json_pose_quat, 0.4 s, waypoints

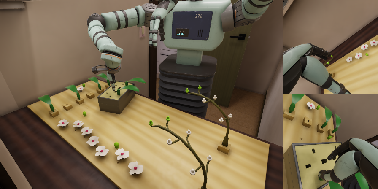R 404 -286 137, 1 5 -100, -77 -64 -4, 18, tips 13 18 105, 13 61 106, 6 36 62. L 466 -41 377, 0 0 -100, -100 0 0, 81, tips 13 10 103, 18 -89 104, 3 -89 105. Base. Camera 966 129 474, -79 -37 -49, -41 91 -3
{"right": {"position": [0.404, -0.286, 0.137], "rotation": [0.025, -0.905, 0.425, 0.008], "gripper": 0.018, "thumb": [0.013, 0.018, 0.105], "index": [0.013, 0.061, 0.106], "middle": [0.006, 0.036, 0.062]}, "left": {"position": [0.466, -0.041, 0.377], "rotation": [0.000, 0.707, -0.707, -0.001], "gripper": 0.081, "thumb": [0.013, 0.010, 0.103], "index": [0.018, -0.089, 0.104], "middle": [0.003, -0.089, 0.105]}, "base": [0.000, 0.000, 0.000]}

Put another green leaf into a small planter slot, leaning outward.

{"right": {"position": [0.434, -0.350, 0.153], "rotation": [-0.015, -0.902, 0.424, -0.085]}}
